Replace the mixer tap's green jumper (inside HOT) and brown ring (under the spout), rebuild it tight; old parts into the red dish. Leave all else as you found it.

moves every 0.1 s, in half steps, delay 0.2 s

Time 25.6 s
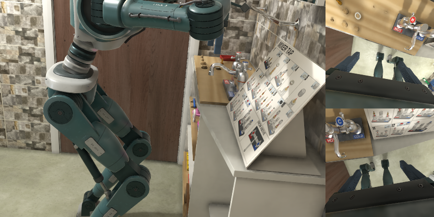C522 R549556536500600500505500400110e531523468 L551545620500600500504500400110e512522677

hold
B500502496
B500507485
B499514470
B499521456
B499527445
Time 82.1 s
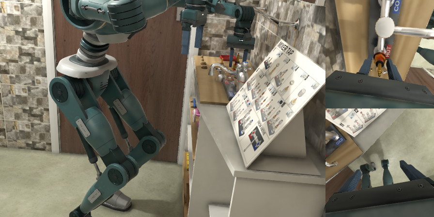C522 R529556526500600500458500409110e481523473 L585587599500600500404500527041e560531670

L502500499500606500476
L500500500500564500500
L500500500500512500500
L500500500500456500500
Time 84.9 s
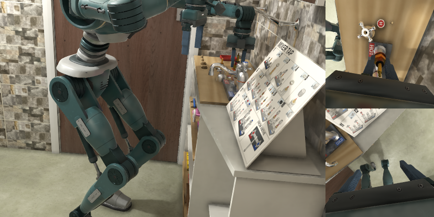C522 R529556526500600500458500409110e481523473 L585586598499600500599501484028e559534669

L501500502500548497514
L501500502500594497513e500494503
L500500500502614499500
L499498498502614499500
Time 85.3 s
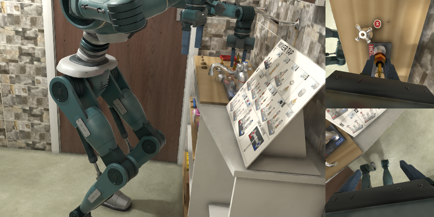C522 R529556526500600500458500409110e481523473 L586586599500600500593500463036e559534669

L499498498500614500500e502490499
L500500500500614500500
L501500502500612500500
L500500500500612500500
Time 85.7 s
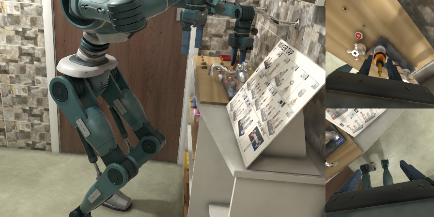C522 R529556526500600500458500409110e481523473 L585586599500600500534500406041e559532670

L500500500500614500500
L500500500502614499500e502492499
L500500500502614499500
L499500498500614500500
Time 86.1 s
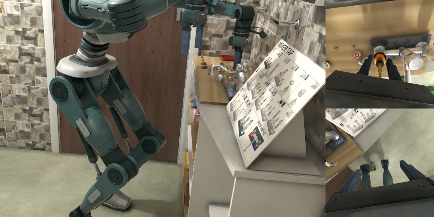C522 R529556526500600500458500409110e481523473 L585586599500600500453500412041e559532670

L500500500501614502500
L500500500503614500500
L500500500502614499500e502492496
L500500500500614500500
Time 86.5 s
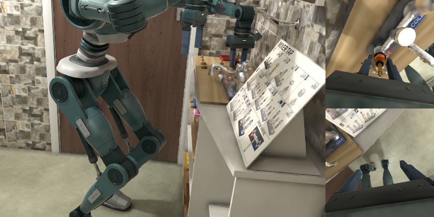C522 R529556526500600500458500409110e481523473 L586586599500600500403500476041e560531670

L500500500500614500500
L500502500500614500500
L500500500500614500500
L500500500500606500476e500492503
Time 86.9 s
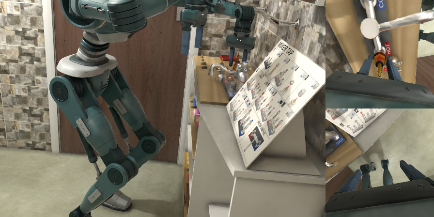C522 R529556526500600500458500409110e481523473 L585586599500600500417500556041e560531670

L500500500500564500500
L500498500502514499500
L500498500500454500500
L500498500500410500500
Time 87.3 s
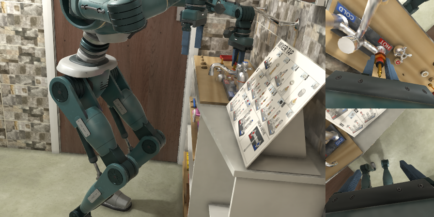C522 R529556526500600500458500409110e481523473 L585586599500600500463500593028e560530670

L500498500500390500500
L500498500500386500500e500498500
L500498500500388500500
L500498500500386500500
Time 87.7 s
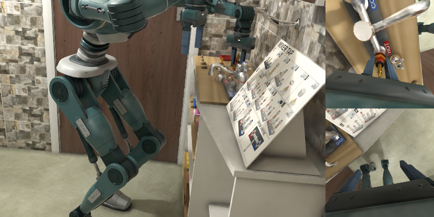C522 R529556526500600500458500409110e481523473 L585586599500600500415500552028e560531670

L500498500500388500500
L500498500499388498500e500502500
L500498500499386498500
L500498500499386498500
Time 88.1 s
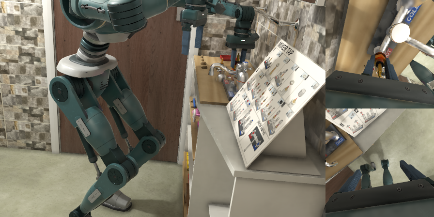C522 R529556526500600500458500409110e481523473 L585586599500600500404500472028e560531669

L500498500499386498500e500498500
L500498500499386498500
L500498500499386498500
L500498500499386498500
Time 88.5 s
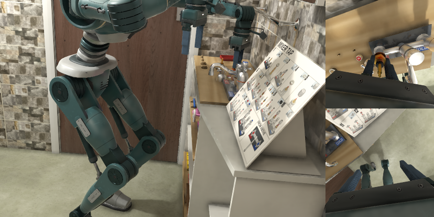C522 R529556526500600500458500409110e481523473 L585586599500600501456500410028e560532669

L500498500499388498500e500500500
L500498500499386498500
L500498500499386498500
L500498500499386498500
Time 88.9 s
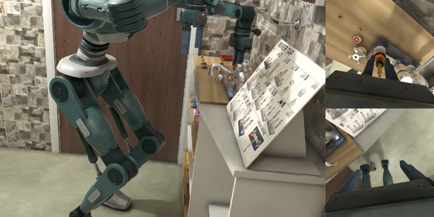C522 R529556526500600500458500409110e481523473 L585586599500600500537501407028e560532669

L500498500499388498500e500496503
L500498500499396498500
L500498500499434498500
L500498500499474498500
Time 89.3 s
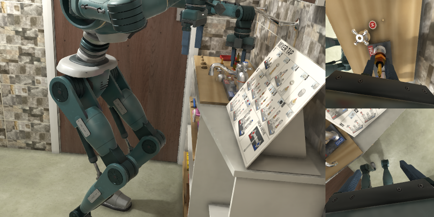C522 R529556526500600500458500409110e481523473 L585586599499600500594501465028e560533669

hold
hold
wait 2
L500498500500546497514
L500498500500594497513
